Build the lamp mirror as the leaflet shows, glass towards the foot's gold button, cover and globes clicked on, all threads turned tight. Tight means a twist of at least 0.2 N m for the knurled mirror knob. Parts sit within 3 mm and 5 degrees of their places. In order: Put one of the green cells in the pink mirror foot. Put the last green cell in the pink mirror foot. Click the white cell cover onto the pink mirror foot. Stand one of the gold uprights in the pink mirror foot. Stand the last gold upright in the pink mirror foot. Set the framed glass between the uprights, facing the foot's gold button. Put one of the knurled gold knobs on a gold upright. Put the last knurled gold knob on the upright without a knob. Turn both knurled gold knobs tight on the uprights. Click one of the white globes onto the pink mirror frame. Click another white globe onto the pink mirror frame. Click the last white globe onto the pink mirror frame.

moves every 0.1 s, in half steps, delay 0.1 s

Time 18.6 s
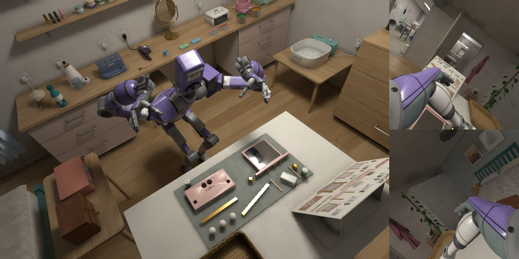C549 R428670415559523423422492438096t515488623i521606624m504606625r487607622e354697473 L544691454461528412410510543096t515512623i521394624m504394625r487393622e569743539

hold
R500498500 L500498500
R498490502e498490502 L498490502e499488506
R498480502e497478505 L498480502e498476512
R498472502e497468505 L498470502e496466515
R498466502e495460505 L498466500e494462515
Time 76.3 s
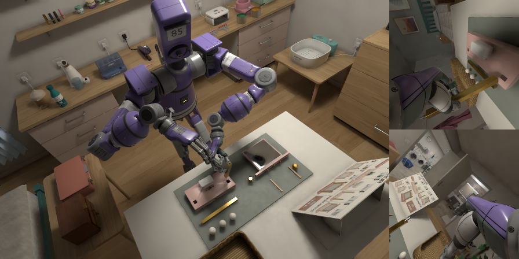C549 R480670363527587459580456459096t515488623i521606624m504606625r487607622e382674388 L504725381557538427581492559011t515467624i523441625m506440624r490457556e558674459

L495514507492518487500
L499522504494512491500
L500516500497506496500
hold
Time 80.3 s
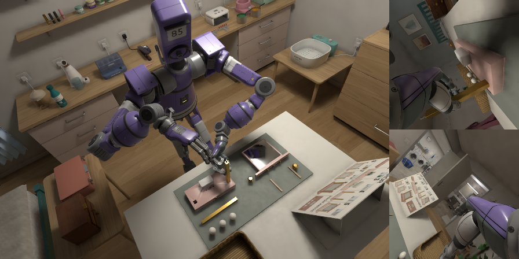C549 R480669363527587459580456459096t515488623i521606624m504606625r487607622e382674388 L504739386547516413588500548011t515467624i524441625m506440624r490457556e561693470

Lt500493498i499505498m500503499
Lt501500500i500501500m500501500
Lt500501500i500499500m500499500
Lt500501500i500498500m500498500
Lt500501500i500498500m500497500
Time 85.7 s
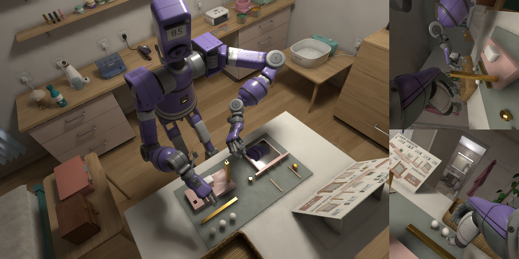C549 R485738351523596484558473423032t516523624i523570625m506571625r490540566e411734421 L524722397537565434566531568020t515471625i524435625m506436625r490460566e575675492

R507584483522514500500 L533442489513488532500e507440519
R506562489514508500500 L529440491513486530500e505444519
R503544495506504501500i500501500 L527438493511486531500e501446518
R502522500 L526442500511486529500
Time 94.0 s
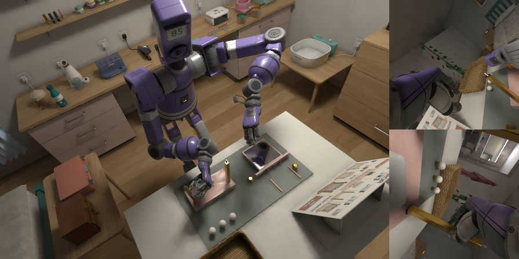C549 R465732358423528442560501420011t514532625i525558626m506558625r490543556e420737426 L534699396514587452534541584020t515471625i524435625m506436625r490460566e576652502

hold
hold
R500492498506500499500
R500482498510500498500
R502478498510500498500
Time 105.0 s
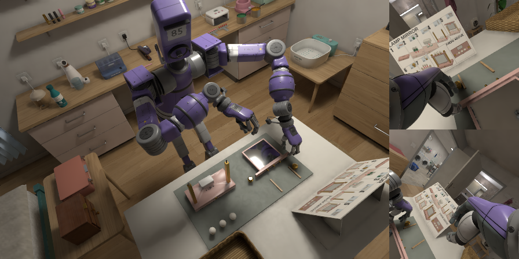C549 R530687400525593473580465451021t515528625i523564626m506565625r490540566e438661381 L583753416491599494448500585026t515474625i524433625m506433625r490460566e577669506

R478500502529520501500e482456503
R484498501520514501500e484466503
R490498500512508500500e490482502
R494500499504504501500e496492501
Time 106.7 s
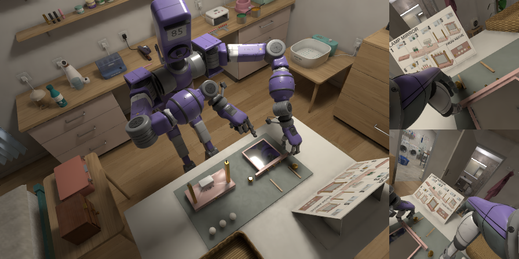C549 R525687402521597492570479432071t515488623i515606624m506543575r490540566e433650381 L583753416491599494448500585026t515474625i524433625m506433625r490460566e577669506

L500508500t500494500i500505500m500505500
L498522500
L498534500t500494500i500506500m500505500
L498534500t500495500i500506500m500505500
L498530498t500495500i500506500m500505500
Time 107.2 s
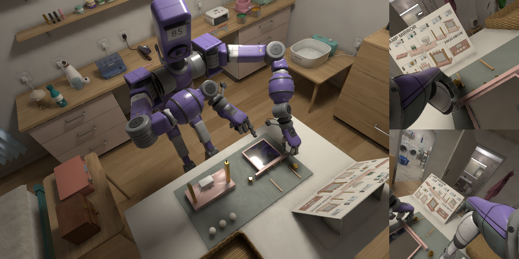C549 R525687402521597492570479432072t515488623i515606624m506543574r490540566e433650381 L582757416491599494448500586015t515468625i524438626m506438625r490460566e577671505

L498526500t500495500i500506500m500506500
L500520500t499500500i500506500m500506500
L500510500502500500500t500495498i499503499m500502499
Lt501483494i498507497m500505497r500499498
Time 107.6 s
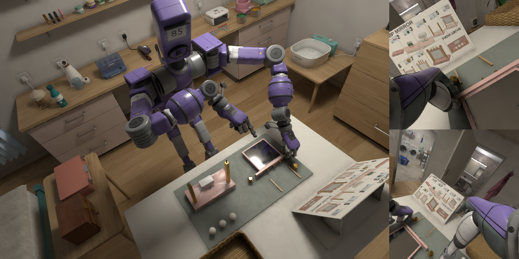C549 R525687402521597492570479432072t515488623i515606624m506543574r490540566e433650381 L582762416491599494448501585007t515466625i524443626m506443626r490460566e577674503

Lt503472488i497511494m499509494r500500497
Lt504470487i497514494m499511494r500500497
L500500500m499512494r500500497
Lr500500497
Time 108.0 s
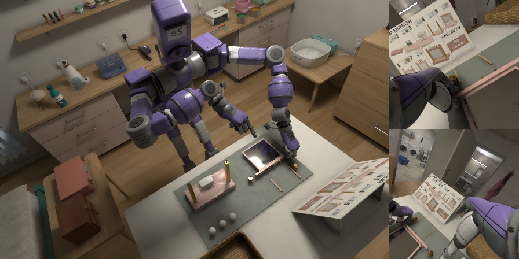C549 R525687402521597492570479432072t515488623i515606624m506543574r490540566e433650381 L582763416491599495448500585004t515463624i524444625m506444625r490460563e577674503

Li497515494r500500497
Lr500499497
hold
Lr500499498
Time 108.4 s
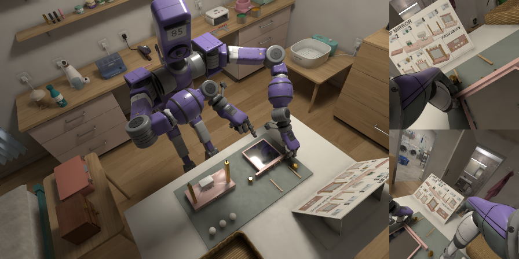C549 R525687402521597492570479432072t515488623i515606624m506543574r490540566e433650381 L582763416491599495448500585004t515463624i523444626m505444625r490459559e577674503

R507506505503502504500t500506502i500495502 L500494502496500499500
R518520513506506509500t500512502i500490502 L498484502489500494500r500499498
R534536523509510517500t500513501i500489501 L497474505480500489500
R546550531512512522500t500511500i500488500 L497468509478498487500
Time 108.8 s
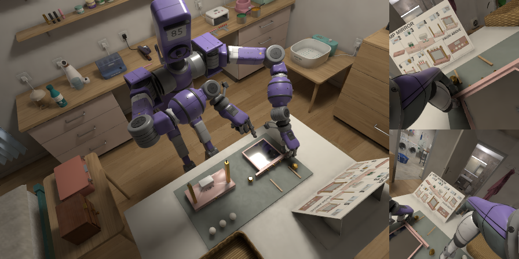C549 R526689403518598493569483430064t515493624i515600625m506543574r490540566e436650382 L582761416493599491448504585004t515463624i523444626m505444625r490458557e577675506

R555560538514512526500t500506500i500489500 L496464511475498486500
R557566539515514528500i500488500 L494462511473500484500
R557564537515514528500t500502498i500489500e591520548 L492466513473500484500
R555564538516512526500t500508499i500495500e583524551 L491468518475500486500
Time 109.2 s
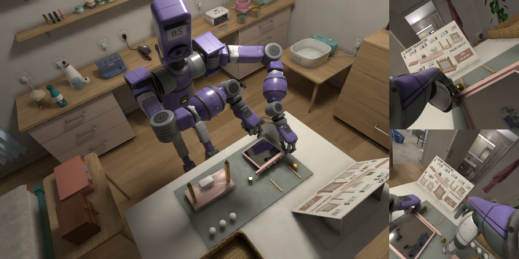C549 R536701410499600503564503423045t515504625i515585626m506543574r490540566e456654389 L581754418504596474449524583004t515463624i523443626m505444625r490458556e576679517

R555564538518512523500t500510500i500496500e580532556 L489470518475500486500
R554564536518510523500t500501500 L487472520475500486500
R548556531515510520500t500504500i500492499m500500499r500500499 L485472523475502484500
R534540523510508514500i500499500m500501500r500499500 L486476525475502484500
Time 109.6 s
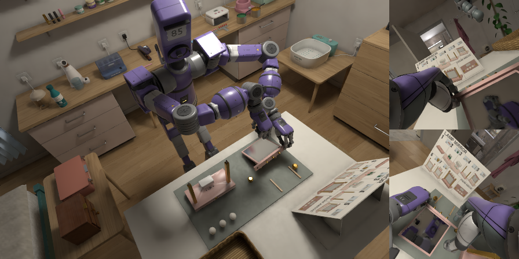C549 R547714419480597517554525420034t515512625i515578625m506543574r490540566e473660401 L579747421514589457453544576004t514463624i523444626m505443625r490458556e574681526

R521526515508504509500t500504500i500502500 L484478525473500484500
R509512505505502503500t500503500m500500501r500500501 L484478525473500486500
L484480525475500486500
L482484525475500486500t506473488m500514493r500499500
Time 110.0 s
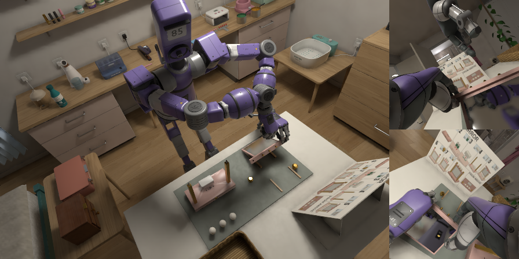C549 R552721423473593524549534420031t515515624i515577625m506544574r490540566e480665409 L577742426524578441459563566004t513463624i523444626m505443626r490458556e572683533

R500498500 L480486526475500486500e497504507
L482486527475500484500
L482484527475500484500
R500500500 L484488525475500486500
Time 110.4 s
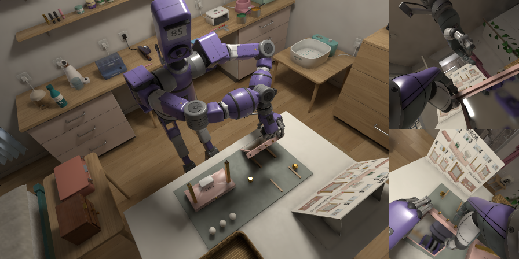C549 R552720423474593524549534420029t515516624i515577625m506544575r490540566e480665408 L573738431532562429467578553004t514463624i523444626m507443625r490457556e571684535

L484488525475500486500
L482488527475500484500
L484490525477500485500t507473488m498513493
L487494520482500489500
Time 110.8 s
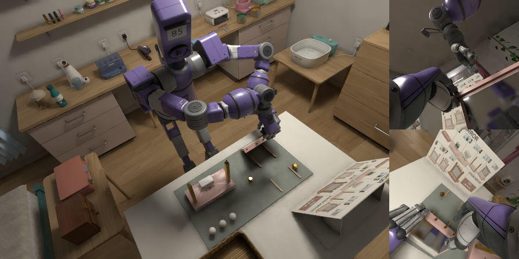C549 R552720423474593524549534420029t515516624i515577625m506544575r490540566e480665408 L570734436538545419476589538004t514462624i523444626m507444625r490457556e570687536

L490498514489500492500
L495500505493500495500
L498500500
hold
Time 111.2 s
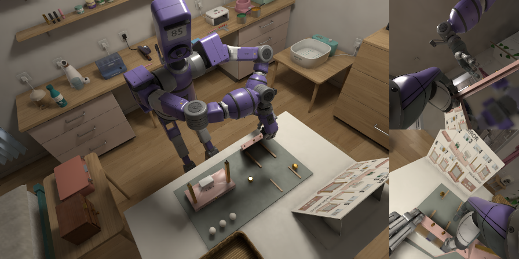C549 R552721423474593524549534420029t515516624i515577625m506544575r490540566e480665408 L568733439540534415482594529004t514463624i523444626m506444625r490457556e569689535

hold
hold
R497520505504502501500t500505500i500495500
R494540511509504503500
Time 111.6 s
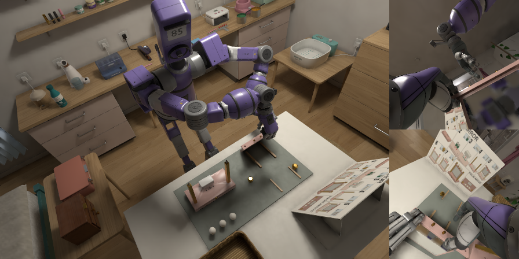C549 R552721423474593524549534420029t515516624i515577625m506544575r490540566e480665408 L568733439540534415482594529004t514463624i523444626m506444625r490457556e569689535

R492548513511504504500t500505500i500495500
R494544511511504502500t500504500i500495500
R494536511506502501500t500504500
R493528509t500504500i500495500 Lt508473488i497515493
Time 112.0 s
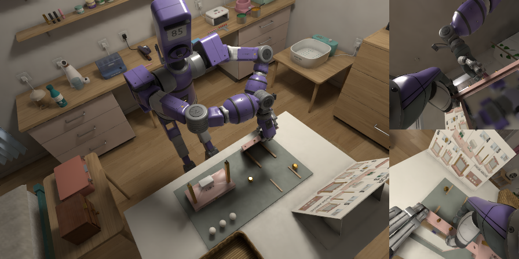C549 R551729425472591531546541421021t515522624i515571625m506543575r490540566e480671408 L568733439540534415482594529004t514463624i523444626m506444625r490457556e569689535

R495516507t500504500i500495500
Rt500505500i500495500
Rt500505500i500495500
Rt500505500i500497500
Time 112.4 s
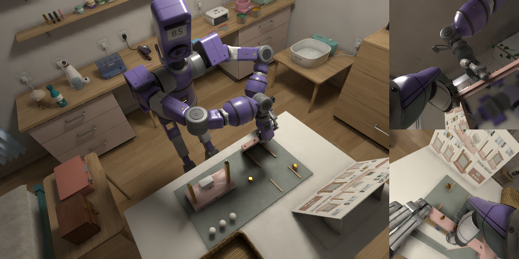C549 R550733427472591532545542421013t515527625i515566625m506543575r490540566e480673408 L568733439540534415482594529004t514463624i523444625m506444625r490457556e569689535

Rt500501500
Rt501514496i502485495m500500498r500500498
Rt503528489i505471488m500500497r500500497
Rt504537482i507463481m500500497r500500497
Ri507464481m500500497r500500497
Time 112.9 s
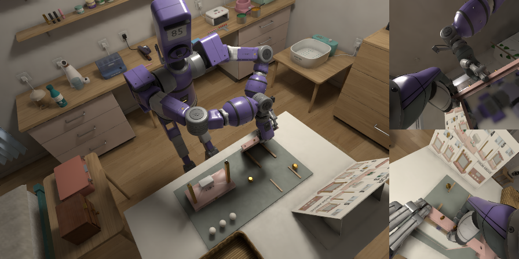C549 R550733427472591532545542421008t515531624i516563625m506544572r490540564e480673408 L568733439540534415482594529004t514463624i523444625m506444625r490457556e569689535

Rt504536483i507463481m500500497r500500497
Rm500500497r500500497
Rm500500497r500500497
hold
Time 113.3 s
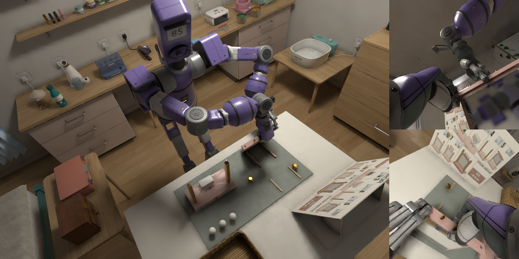C549 R550733427472591532545541421007t515531624i515563625m507544569r490540560e480673408 L568733439540534415482594529004t514463624i523444625m506444625r490457556e569689535

Rm500500497r500501497
Lt506479492i498512496m499510495
Rm500500497 Lt502493498i500504499m500504499
Rr500501499 Lt500501500i500499500m500499500
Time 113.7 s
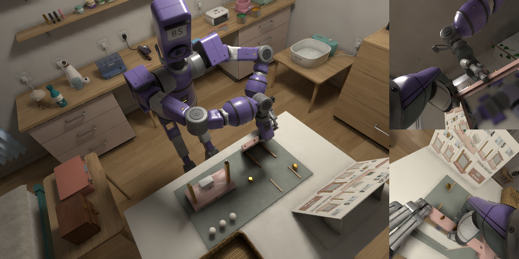C549 R550733427472591532545541421007t515531624i515564625m507544565r490541557e480673408 L568733439540534415482594529004t514463624i523443626m506444625r490457556e569689535

Lt500501500m500499500
Rm500501499r500501499 Lt500501500i499498500m500498500
Lt501502500i500498500m500498500
Lt501505500i500495500m500495500r500501501
Lt501507500i501494500m500494500r500501505
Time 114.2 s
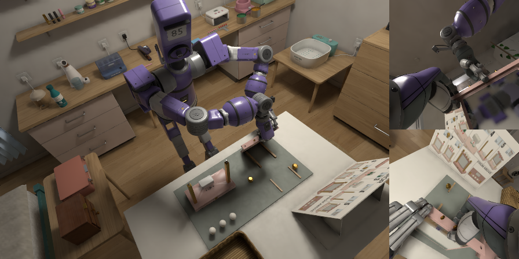C549 R550733427472591532545541421008t515531624i515564625m507545563r490542556e480673408 L568733439540534415482594529011t514466625i523441626m507441626r490457556e569689535

Lt500505500r500503507
Lt500502500r500502507
hold
Lr500500503
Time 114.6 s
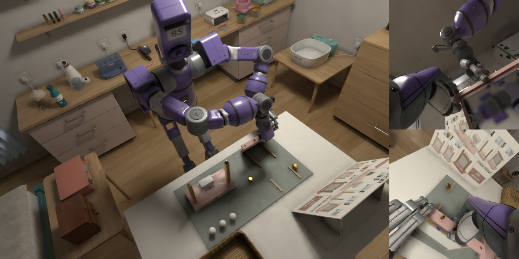C549 R550733427472591532545541421008t515531624i515564625m507545563r490542556e480673408 L568733439540534415482594529021t515472625i524435626m507435626r490460564e569689535

hold
hold
L515496518
L528492536
L535492543502500500500
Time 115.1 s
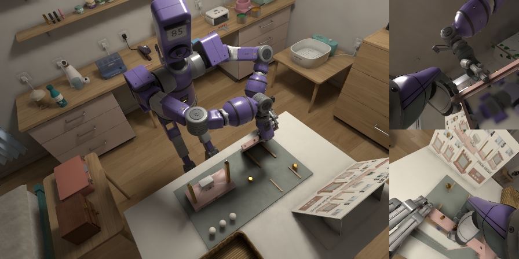C549 R550733427472591532545542421008t515531624i515564625m507545563r490542556e480673408 L569733440540534415482594529022t515472625i524435626m507435626r490460566e569688536

L538496534504496501500
L543508505508488501500
L548524472514478502500
L554534445521474503500
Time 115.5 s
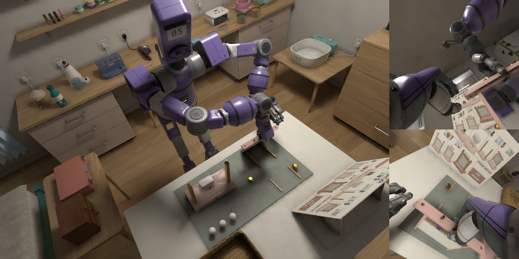C549 R550733427472591532545541421008t515531624i515564625m507545563r490542556e480673408 L578732447543536418481593531022t515472625i524435626m507435626r490460566e569683541

R500498502500500500500e500490500 L560536431525474504500e512526449
R494492513491500495500e497486494 L566532432527476506500
R486486525482500491500e495494493 L575524437530478507500
R481484532478500487500e495502495 L588514455532482509500
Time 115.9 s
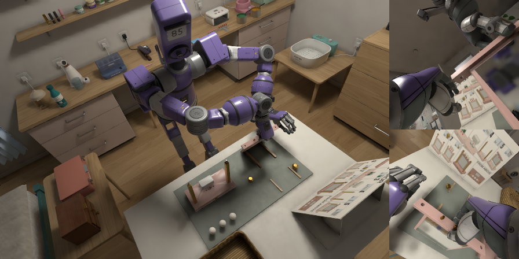C549 R550733428474592530546539420008t515531624i515564625m507545563r490543556e480672408 L591740434556550434471586542022t515472625i524435626m507435626r490460566e571689531

R481484535476500488500 L597502476532486509500
R480488538476500488500 L600490502534490511500
R480488540475500486500e508504509 L599480522534494513500
R481484535478500487500e508514511 L587474538533498515500
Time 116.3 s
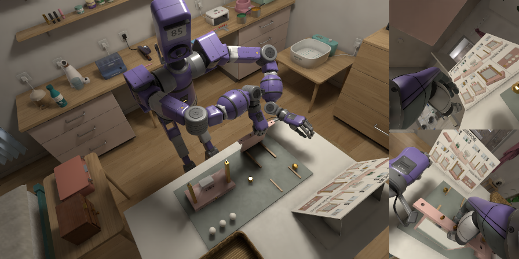C549 R546730434483598513549520415008t515531624i515563625m507545563r490543556e479671408 L611742429558567454461572557022t515472625i524435626m507435626r490460566e573685528

R484478529480500491500 L574472545531500513500
R488466516487494494500 L557474539526502512500
R488462502494486499500 L537484528520502509500
R480472491496474503500 L516492514
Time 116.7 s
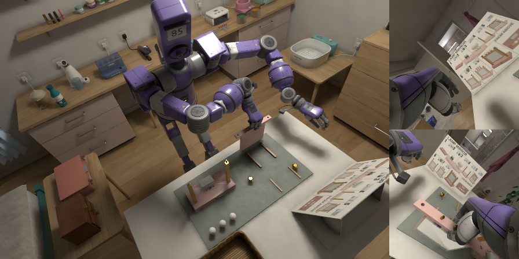C549 R543726440491600498551503414008t515531624i515563625m507545563r490543556e481671409 L627737438551581470455554571022t515472625i524435626m507435626r490460566e573676533

R471486486496466503500
R463494486494462503500
R461496484494462501500e456474455 L500500500500500500500
R463498484496460501500e454470457
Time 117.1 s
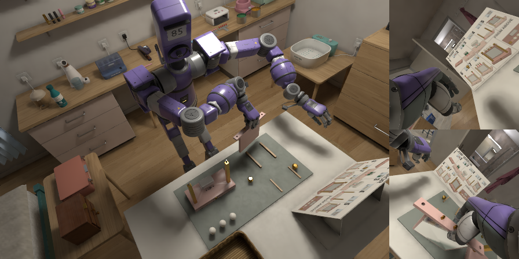C549 R537722437490599493569502428008t515531624i515563625m507545563r490543556e475668402 L629736440549583474454550573022t515472625i524435626m507435626r490460566e573675534

R463498484496462501500e450478457
R461496484498462500500e447486460
R461494484498462500500e443486461
R461496484496462501500e441490463
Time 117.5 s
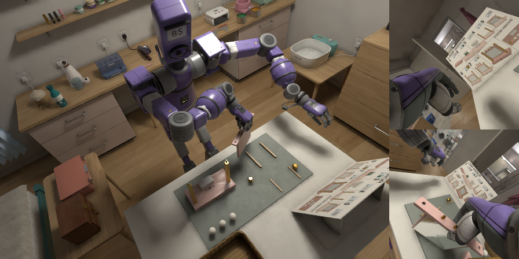C549 R529722434493599487587499450008t515531624i515563625m507545563r490543556e464663393 L629736440549583474454550573022t515472625i524435626m507435626r490460566e573675534

R461494484496460501500e435490464
R463492482498460500500e432488467
R463492482500462500500e428488469
R463492482500462498500e427490475
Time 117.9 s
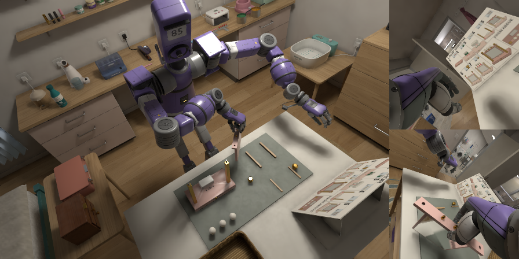C549 R521721430498599483597499478008t515531624i515563625m507545563r490543556e450661385 L629737440549583474454550573022t515472625i524435626m507435626r490460566e573675534

R465490481498462498500e425488478
R465490481498462498500e424486482
R465488481500462500500
R464486480500460500500
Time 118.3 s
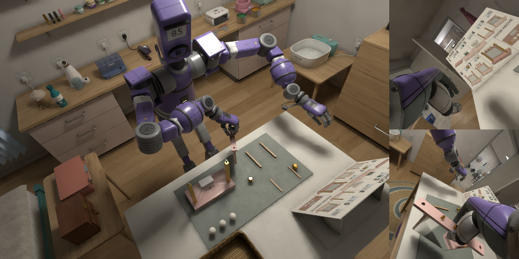C549 R514720426504598482600497506008t515531624i515563625m507545563r490543556e435659381 L629736440549583474454550573022t515472625i524435626m507435626r490460566e573675534

R464488480500460500500
R464490478500462500500
R466488477500462500500
R468486477500462500500
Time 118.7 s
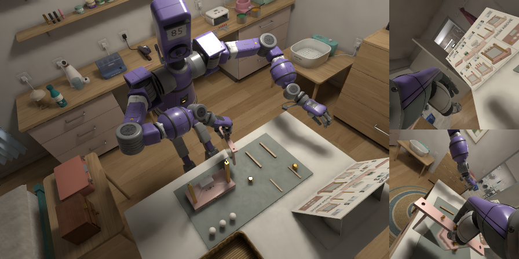C549 R506717422509598484594497534008t515531624i515563625m507545563r490542556e419655379 L629737440549583474454550573022t515472625i524435626m507435626r490460566e573675534

R470486477500462500500
R469488475500462500500
R469488475500460502500
R469486475500460502500
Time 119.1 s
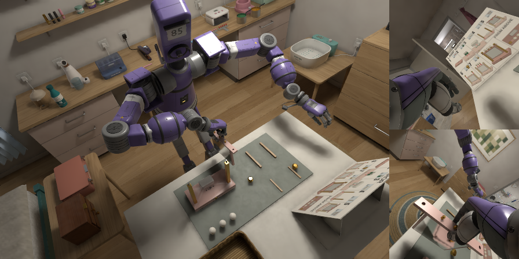C549 R500715417513598487581497559008t515531624i515563625m507545563r490543556e408653380 L629737440549583474454550573022t515472625i524435626m507435626r490460566e573675534

R469486475500460502500
R472488476500460500500
R471488472500458502500e488514500
R473488472500460502500e500504500
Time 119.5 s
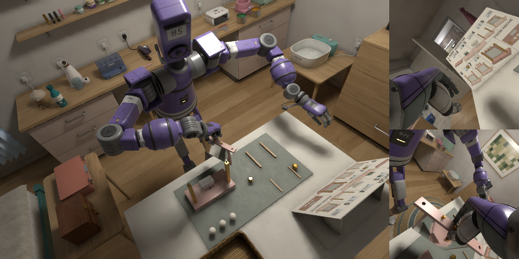C549 R493712411516598492560497580008t515531624i515563625m507545563r490542556e402657381 L629736440549583474454550573022t515472625i524435626m507435626r490460566e573675534

R475490472498462502500
R475490470498460502500
R475492470499460504500
R477492469499460504500
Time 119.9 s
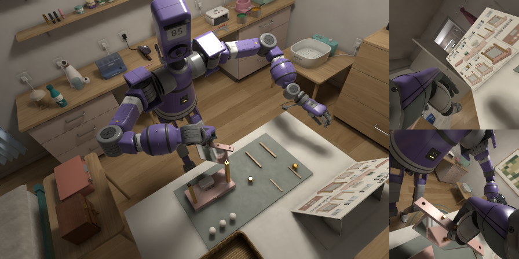C549 R488710405516599496535498594008t515531624i515563625m507545563r490543556e402658381 L629736440549583474454550573022t515472625i524435626m507435626r490460566e573675534

R479492469498462502500
R480494467498462502500
R480496467497462505500e526494496
R482496466497460505500e530488497
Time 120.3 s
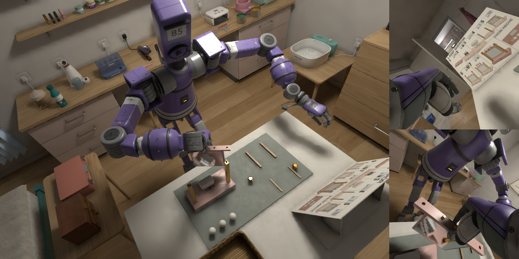C549 R483709398515599500507499600008t515531624i515563625m507545563r490542556e405660380 L629736440549583474454550573022t515472625i524435626m507435626r490460566e573675534

R482496464497460505500
R486496464497462505500
R488500463497462505500
R492500465494462503500
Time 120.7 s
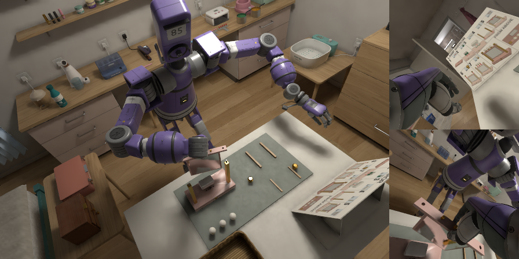C549 R479709391512599502478500598008t515531624i515563625m507545563r490543556e411658379 L629737440549583474454550573022t515472625i524435626m507435626r490460566e573675534

R497500468494466503500
R503500469496474503500
R508500472496482503500
R507498483
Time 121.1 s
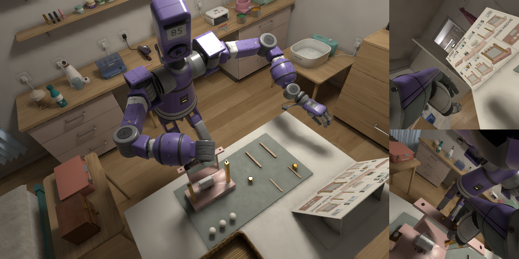C549 R478709384510600503455502589008t515531624i515563625m507545563r490542556e418659379 L629736440549583474454550573022t515472625i524435626m507435626r490460566e573675534

hold
hold
hold
hold
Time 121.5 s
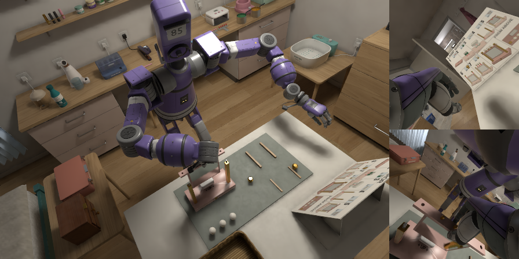C549 R479709382509600502452503588008t515531624i515563625m507545563r490542556e421659379 L629736440549583474454550573022t515472625i524435626m507435626r490460566e573675534

R508500489500498500500
R517500477502498500500e528498499
R519502470e531496501
R518502471
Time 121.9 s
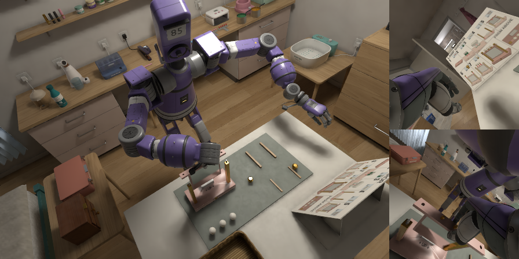C549 R481709379509600502451502587008t515531624i515563625m507545563r490543556e423659379 L629737440549583474454550573022t515472625i524435626m507435626r490460566e573675534

R516502473
R513504478
R508502489
R503498495
